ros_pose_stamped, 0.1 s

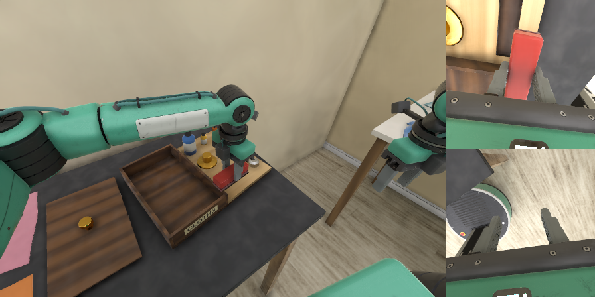R 279 -493 173, 1 1 -100, -12 -99 -1, 60. L 493 -190 109, 0 0 -100, -93 -37 0, 35. Base. Head -20 40. Camera 133 -32 528, 72 -26 -65, -35 -94 0
right_pose: {position: {x: 0.2792, y: -0.4927, z: 0.1729}, orientation: {x: -0.998, y: 0.061, z: -0.006, w: 0.004}}
right_gripper: {position: 0.0599}
left_pose: {position: {x: 0.4929, y: -0.1902, z: 0.1092}, orientation: {x: 0.829, y: -0.560, z: 0.002, w: 0.002}}
left_gripper: {position: 0.0353}
base: {forward: 0.0000, left: 0.0000, turn_left: 0.000}
head: {pan: -0.352, tilt: 0.701}

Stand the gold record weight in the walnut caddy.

right_pose: {position: {x: 0.2792, y: -0.4930, z: 0.1729}, orientation: {x: -0.998, y: 0.061, z: -0.006, w: 0.004}}
left_pose: {position: {x: 0.5088, y: -0.1999, z: 0.1072}, orientation: {x: 0.829, y: -0.559, z: 0.002, w: 0.001}}
left_gripper: {position: 0.0308}
head: {pan: -0.352, tilt: 0.703}
